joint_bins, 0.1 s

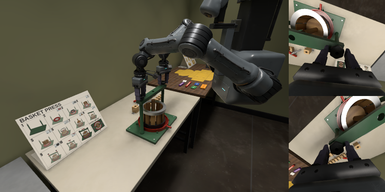R joints 141 33 -126 121 -65 33 -133, 412 -176 293, 0 0 -100, 83 56 0, 52. L joints 125 8 -121 78 -73 38 132, 552 66 294, 1 0 -100, 42 91 1, 52. Torso joints 347. Base. Camera 465 823 664, 8 -90 -44, -100 -8 -2

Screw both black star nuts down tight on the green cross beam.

128 128 128 128 128 128 128 81 128 128 128 128 128 128 128 81 128 128 128 128
